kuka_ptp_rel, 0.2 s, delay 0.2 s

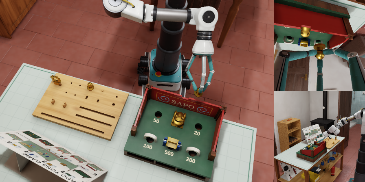R joints 61 17 -94 108 15 -88 35, 610 78 259, 70 3 -72, 35 86 37, 18, tips 0 -13 197, 13 9 198, -14 10 199. Torso joints 535. Base. Camera 1247 -155 1241, -53 -2 -85, -7 100 2

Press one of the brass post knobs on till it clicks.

PTP_REL {A1 -0.03, A2 -5.61, A3 -0.76, A4 -7.73, A5 0.44, A6 2.30, A7 0.22}
GRIP(56.2)
